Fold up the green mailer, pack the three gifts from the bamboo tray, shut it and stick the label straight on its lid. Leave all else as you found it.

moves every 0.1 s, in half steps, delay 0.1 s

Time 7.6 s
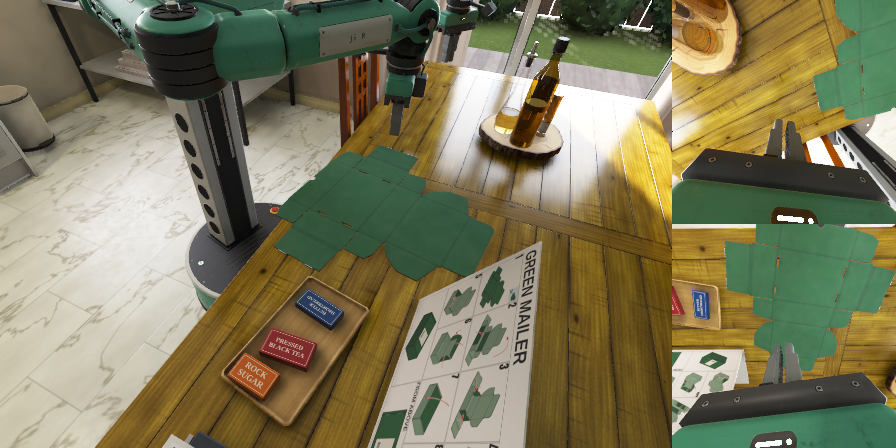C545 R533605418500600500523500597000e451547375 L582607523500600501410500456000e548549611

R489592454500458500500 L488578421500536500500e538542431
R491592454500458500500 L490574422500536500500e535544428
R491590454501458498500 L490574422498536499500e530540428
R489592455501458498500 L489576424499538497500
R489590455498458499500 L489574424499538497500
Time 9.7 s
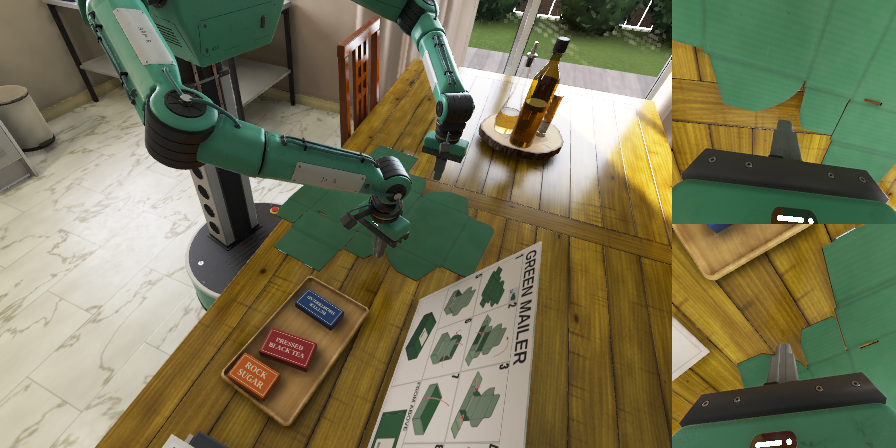C545 R527665388500600500434500575000e442575376 L576667464500600500413500549000e560581552

hold
hold
R500524506 L494520498e497506484
R503548510 L492542497
R502546511 L491542497
R502528507 L492528497
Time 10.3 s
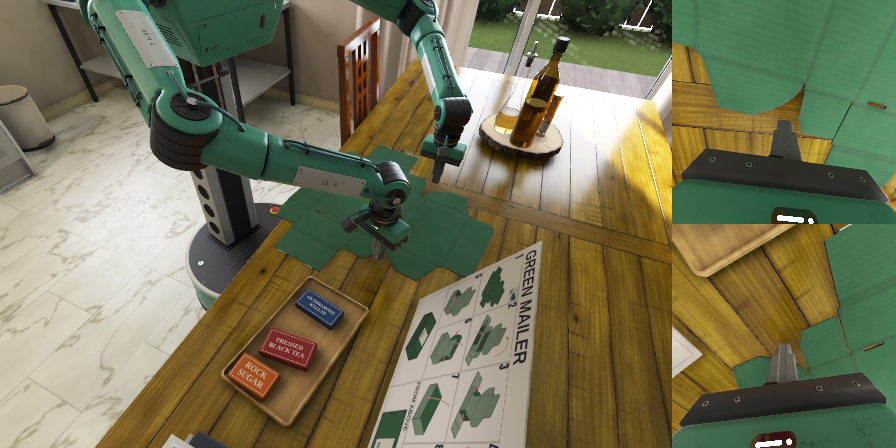C545 R528670389500600500434500575000e443578378 L575671464500600500413500549000e559582550

R499510504 L494512498
hold
R497500501
hold
R499500504 L492500497
R505500521 L478500484
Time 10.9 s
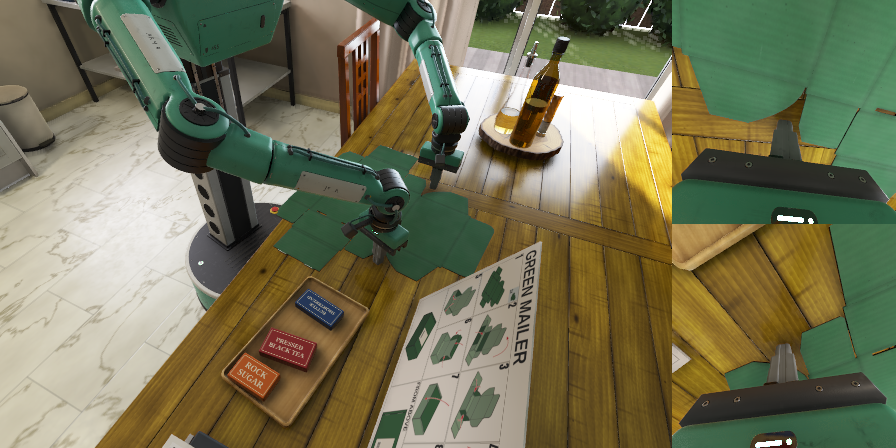C545 R528674391500600500434500575000e444580380 L575674464500600500413500549000e558584549

R509502539 L464498470
R493502531 L469498463
R470502506 L487498465
R454502487 L481498463
R448502479502500501500 L469498463
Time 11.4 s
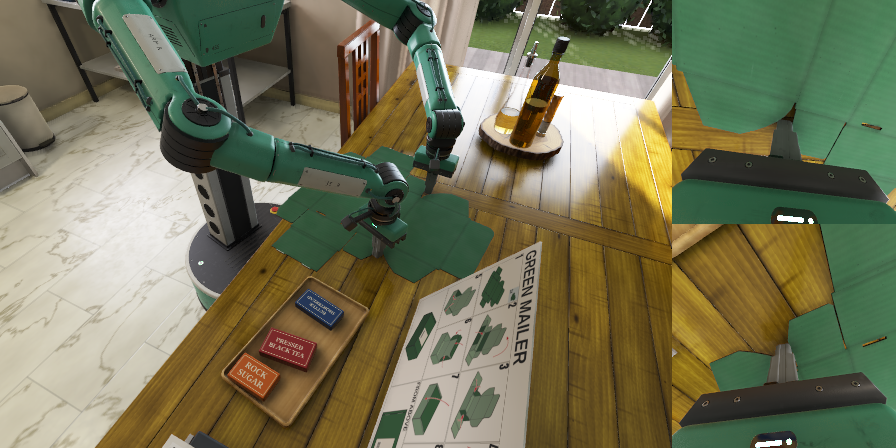C545 R527674396500600499434501575000e443581379 L570674457500600500413500549000e557586543

R447502470e462492471 L458498463
R448502462 L453498466e493506466
R454502456 L453498466e491504465
R467502452 L457498465
R478502454 L467500467
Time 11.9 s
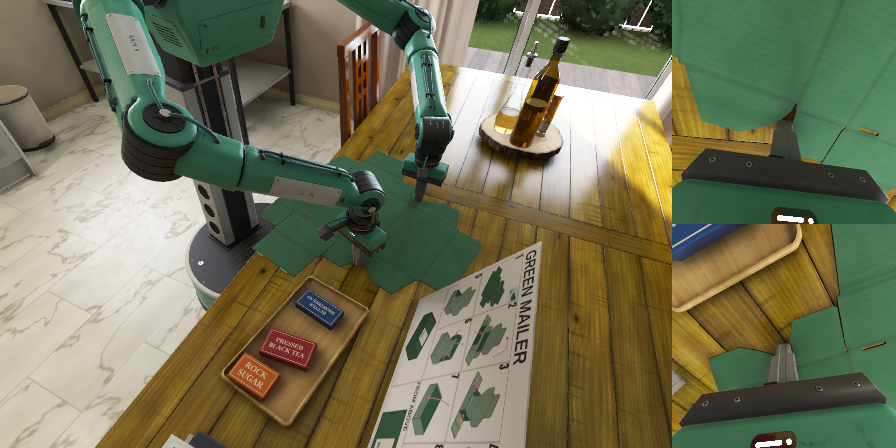C545 R515674388501600500434500575000e432578372 L560674448501600500413501549000e556587536

R490502458 L479500471
R495502473 L488498481
L495498492499500502500
hold
hold
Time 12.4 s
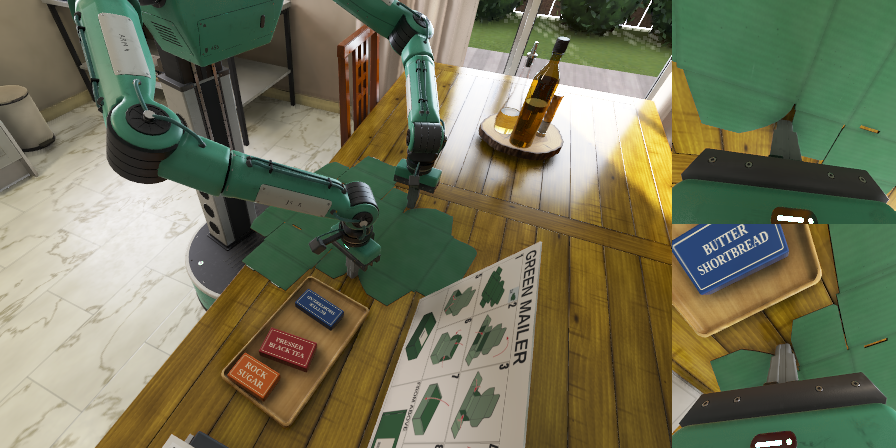C545 R512674380500600501434499575000e429578370 L555674442500600500413500549000e554588530

R490474479 L519472513
R477452468498500499518 L533448525500500500528
R461456507494498494500 L513456522
R444478560490494488534 L478480509500502500540
R435490585487492484500e452492480 L461494503500504500527
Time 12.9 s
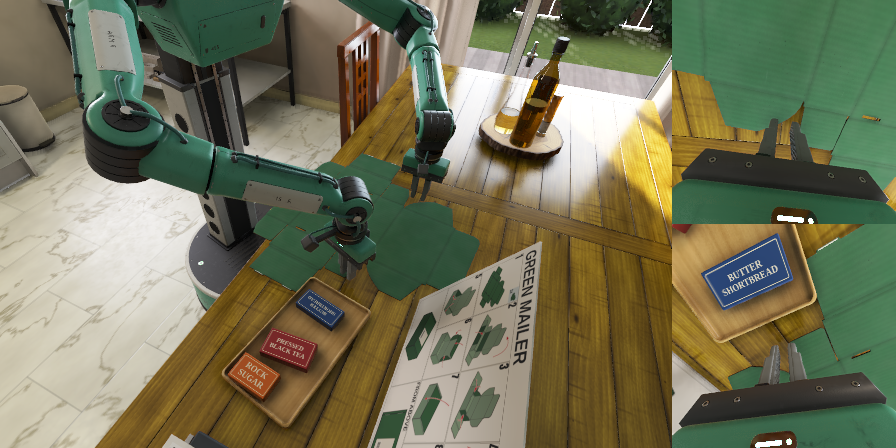C545 R508668378502600498434502575018e423574365 L559668445500600500413500549028e557585534

R435492585487492484514e461496486 L460496500500504500537
R436494583486492486500e465506491 L458498499500504500500
R437494586486492486500e469514497 L453496500500506500510
R435492585488492487500e474520501 L438494501500508500500
R435492585488492485500e479524505 L423494500500508500500
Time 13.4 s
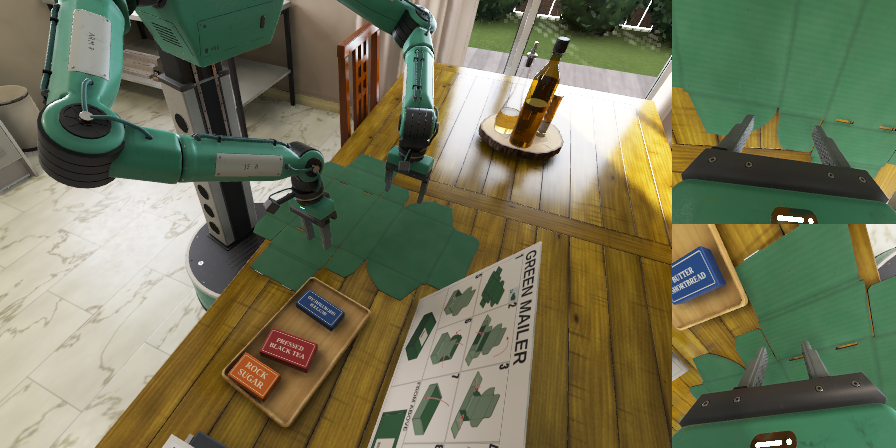C545 R491666400516598486430521568050e411574362 L548667445500600500415500553086e556586534

R436494583487492484500 L411496499500510500500
R438492584487492484500 L411494499500510500500
R437492586488494487500 L442496500e495504483
R438492584486494486500
R438492584486492486500e511552529
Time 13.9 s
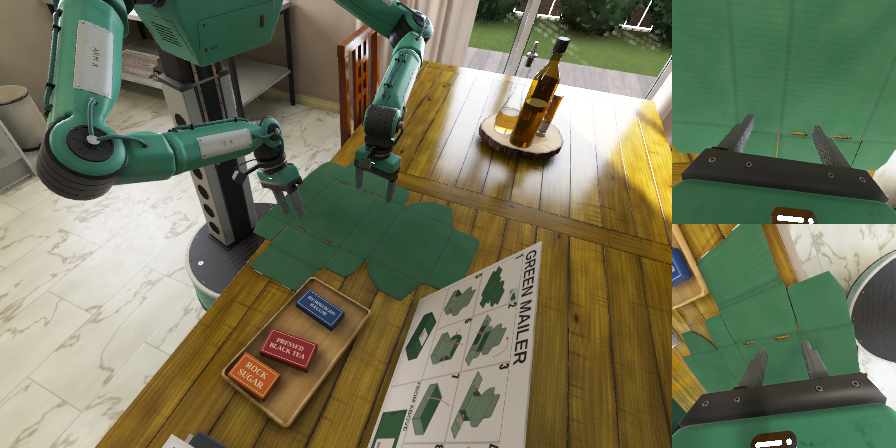C545 R474664423530592476430539560050e407583365 L528666445500600500419500559086e554588531

R441492581488492487500e514552533
R463494550493496491500e509534522
hold
hold
R500500500
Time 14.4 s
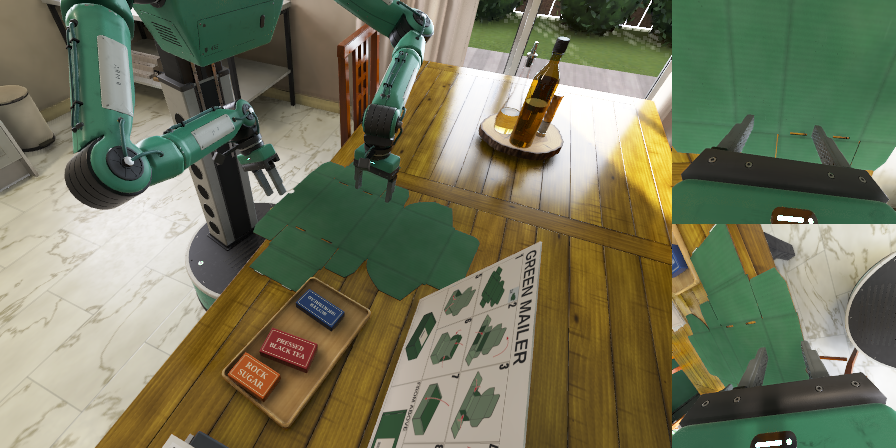C545 R462662439540586470431550553050e408594371 L528666445500600500419500559086e554588531

hold
hold
L497498503
R499500504
hold
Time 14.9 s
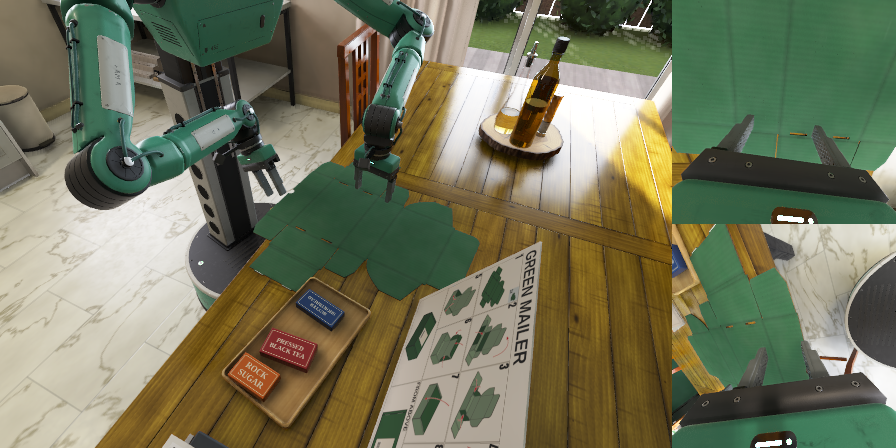C545 R463662438540587470431550553050e408594371 L528666445500600500419500559086e554588531

hold
hold
R499498491498488499500 L499500515500490500500
R498498482498480499500 L497500525500482500500
R497498486500484500500 L498498518500486500500
hold
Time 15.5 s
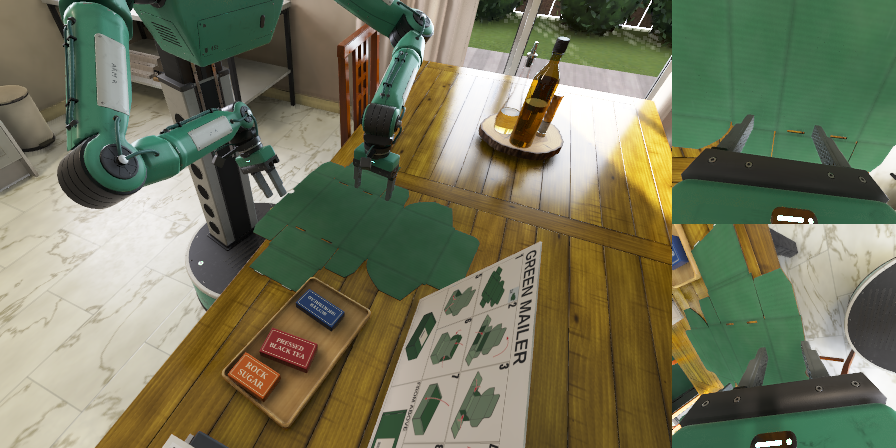C545 R463663437542586472428550547050e407591369 L528666447500600500415500553086e554589534

L499498502
hold
hold
hold
R497524501 L500522500
R498546499 L500544500
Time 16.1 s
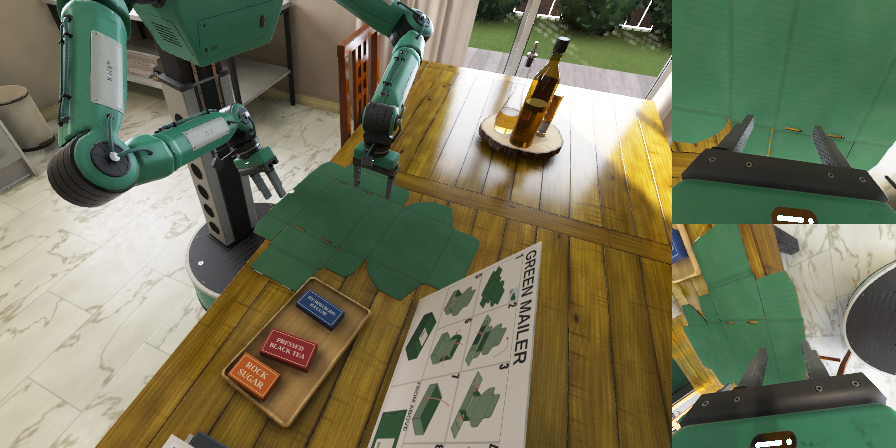C545 R462663436543587474426550545050e406590368 L528666448500600500414500551086e555589534

R501554498e502518511 L500550500
R500550500e505514510 L499538502
R499530502 L499520502
R500510500
hold
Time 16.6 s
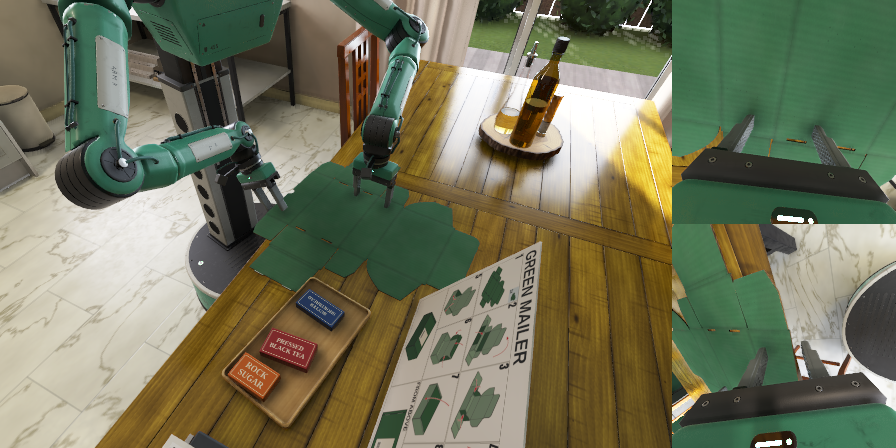C545 R462674436543586474426550545050e406594370 L528674448500600500414500551086e552592533

hold
hold
R499498502
hold
R500498500
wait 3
R510498495
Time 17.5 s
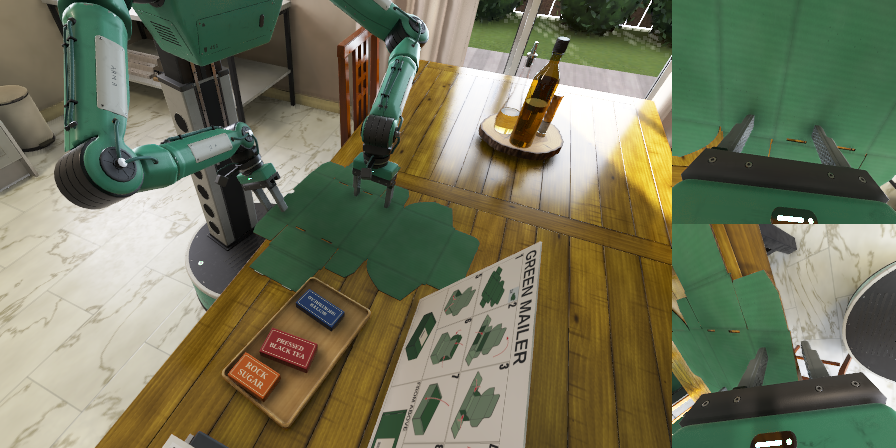C545 R462675436543587474426550545050e405594370 L528674448500600500414500551086e552592533

R519496490
R516486491
R508476496500500500496
R508462496502500505500
R514452492505500510494
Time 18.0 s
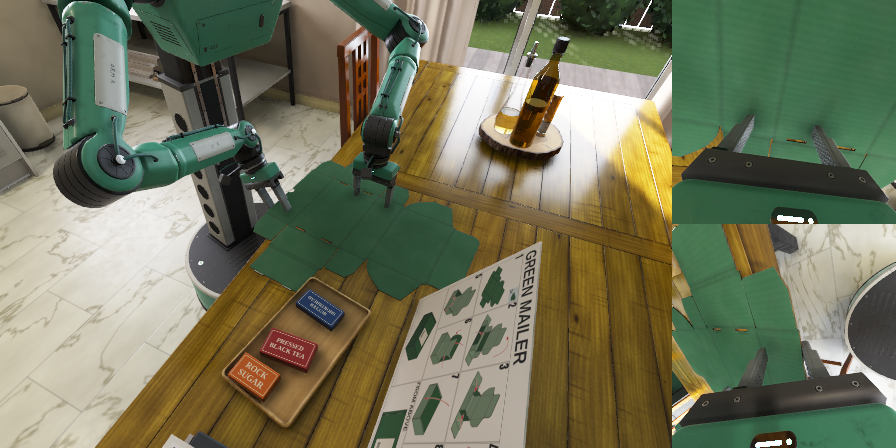C545 R465672434542587474426550545047e406592369 L528674448500600500414500551086e552592533

R524448485509500516500e521450478
R537450481512500519493e528440476
R546456474515500523500
R553468470515500524500
R556482469509502516500
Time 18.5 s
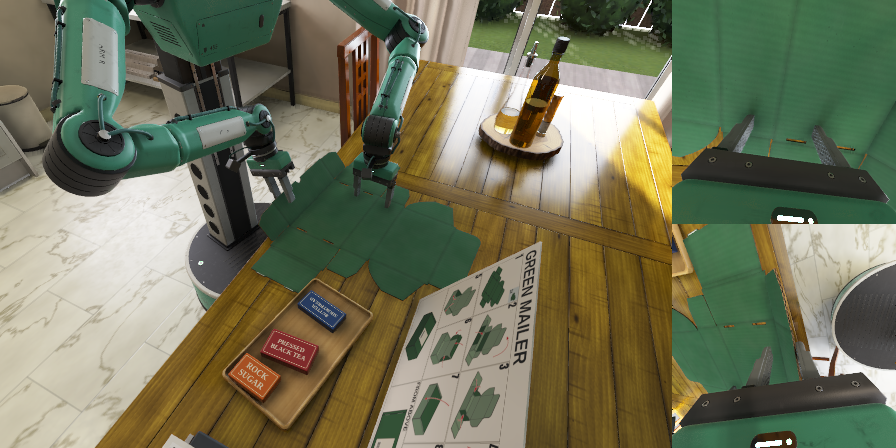C545 R471660430527595483419532549035e411579364 L528674447500600500414500551086e552592533

R556494469
R554506469
R552518468
R544532471
R533536478
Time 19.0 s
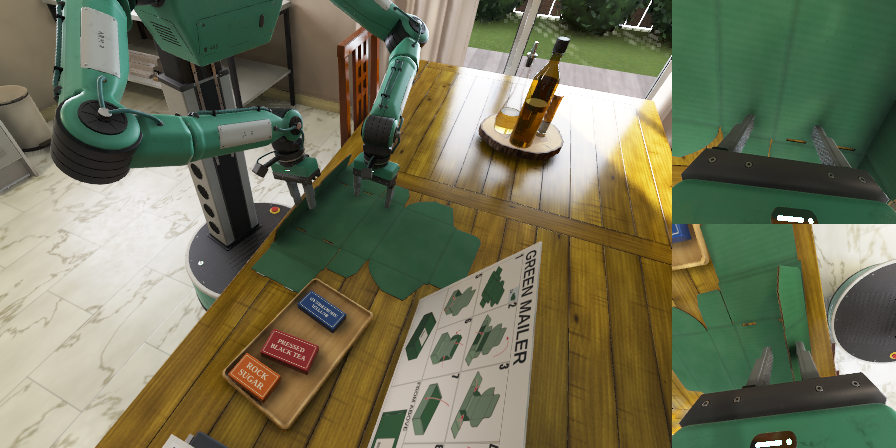C545 R485659422520597488417524551034e417573363 L528674447500600500414500551086e552592533

R504510495e506500502
R476480513e494490494
R454472526e484494492
R443480533e479504494
R438504537499500497500e478518501
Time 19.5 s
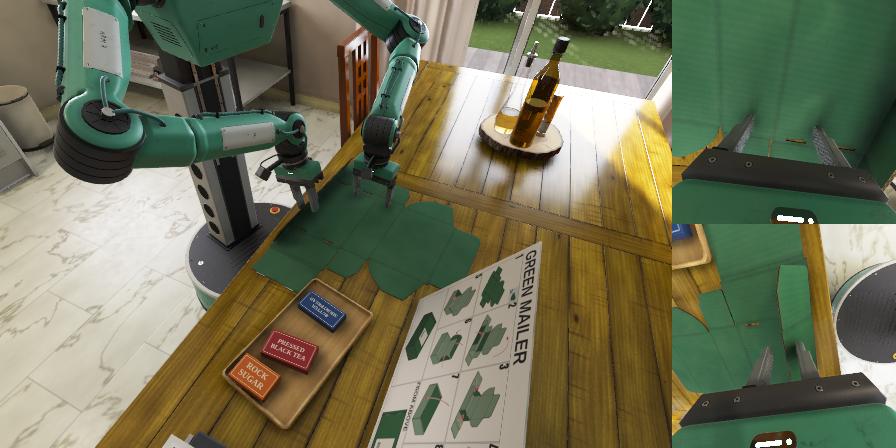C545 R484659423521597487417524551034e417573363 L528674447500600500414500551086e552592533

R442528536499500496492
R462530522498500495500
R486518508496500494500
R497508501
hold
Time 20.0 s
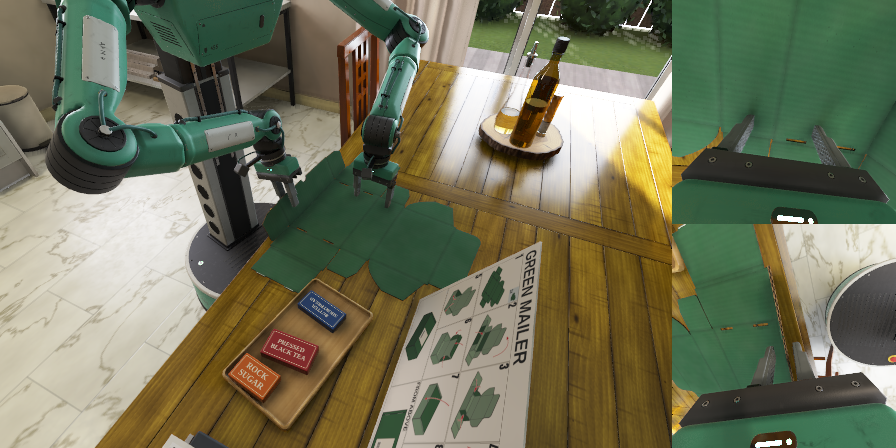C545 R472663429524596485418529550026e412579364 L528674447500600500414500551086e552592533

hold
R499498502500500500474
hold
hold
R497502503
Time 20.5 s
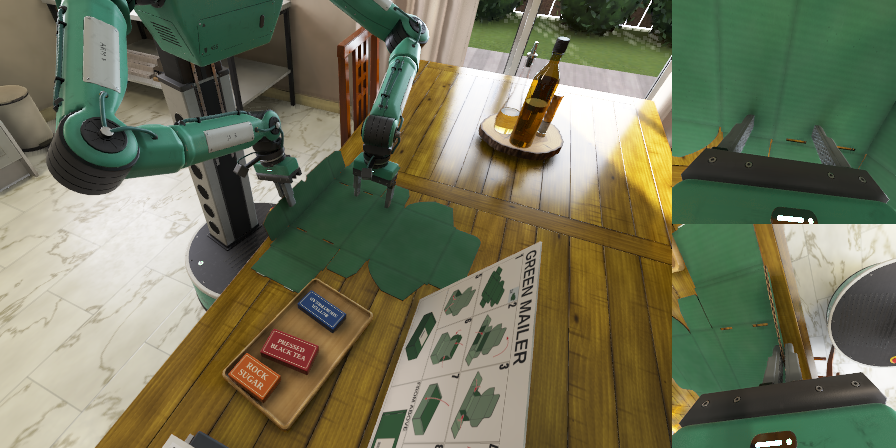C545 R473663429525596485419530550003e412579364 L528674447500600500414500551086e552592533

hold
hold
L497516503e503494492
Le513472481
Le518456473
R497502501 Le516450468
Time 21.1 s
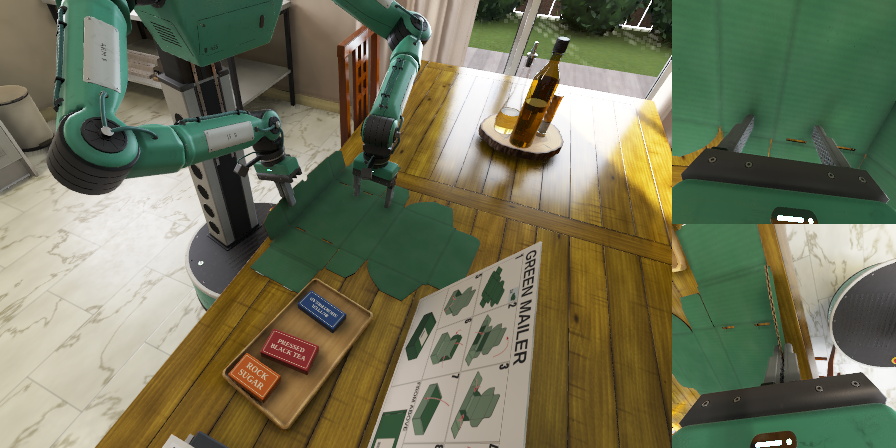C545 R473663429526595484419530550003e412580364 L528674447500600500414500551086e554589531

L495516502e513450464
Le511450464
Le507464470
hold
hold
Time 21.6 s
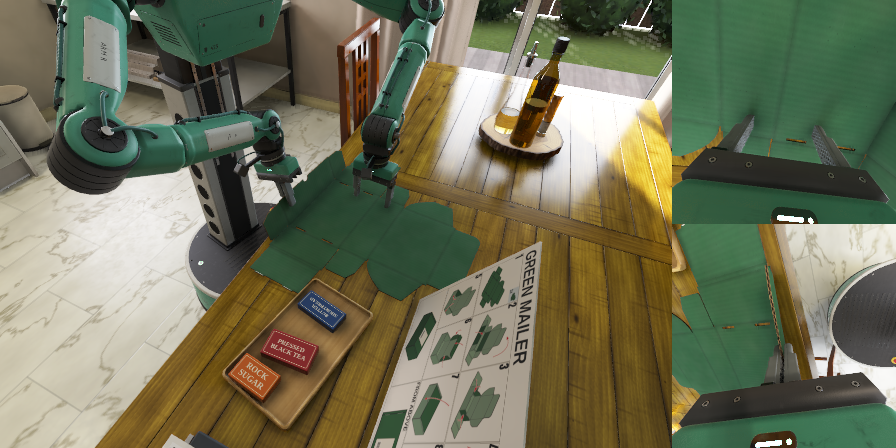C545 R473663429525595484419530550003e412580364 L528674448500600500414500551086e558574523

hold
L491472512500502500476
L485432524498502499463e521458525
R495502507500506500500 L474420542495498496500
R494502511500510500500 L458438562494494494481
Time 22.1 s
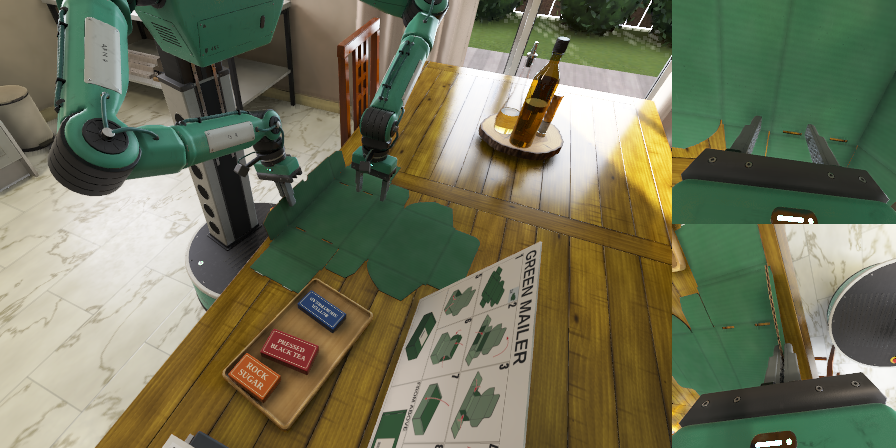C545 R473663429525596485418529550003e412580364 L527667450500600500414500552054e560570525

R493502514502512501500 L449450571492490493500
R495502513502512501500 L451454571493490491488
R497502509 L451460571495490492500
L451470571494490494488e505498538
L447488574492488493500e500514536
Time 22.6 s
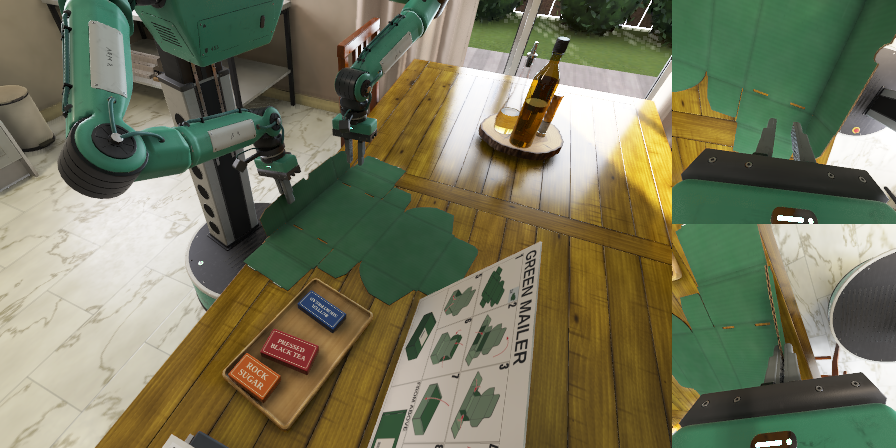C545 R472663432524595482423530557003e413583366 L515653467508599493411510544023e564565538

L448504579492484493489e494528534
L449512581494484494500
L451512576494484494500
L468506548496490494500
hold
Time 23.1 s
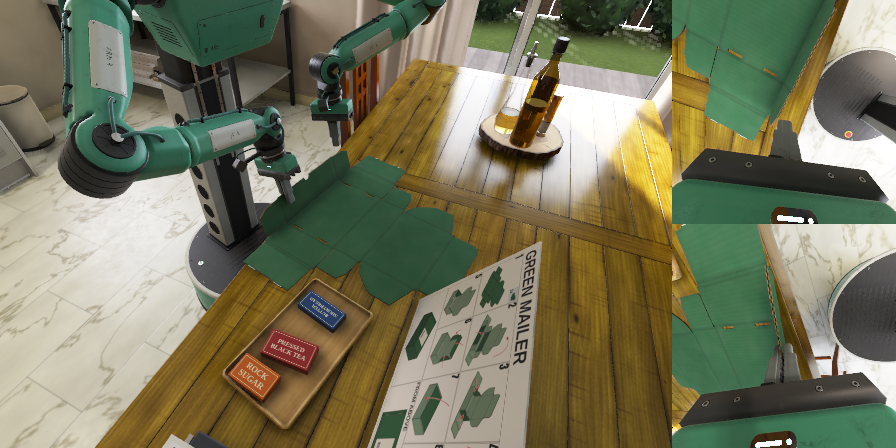C545 R472663432524595482423530557003e413583366 L502653488516598488407519531000e563572548

hold
hold
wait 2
L498500499
L498502499
hold
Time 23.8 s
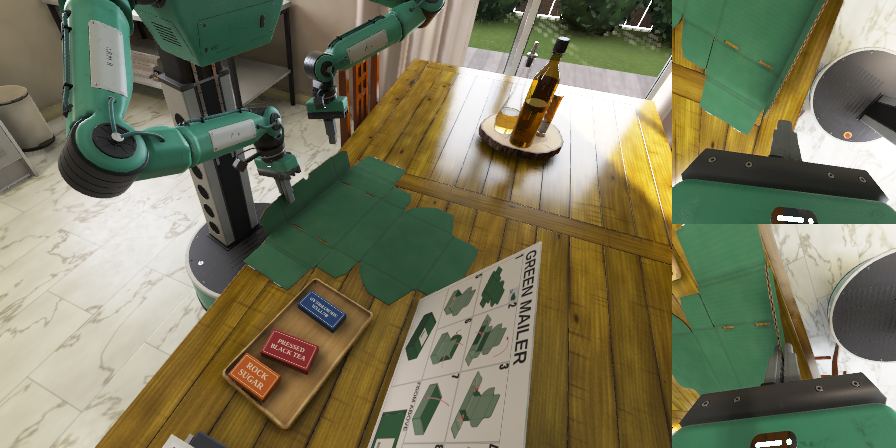C545 R472663432524596482423530557003e413583366 L500654490517598487407520529000e563574549

hold
hold
Le505484487
Le510464467
Le513450454
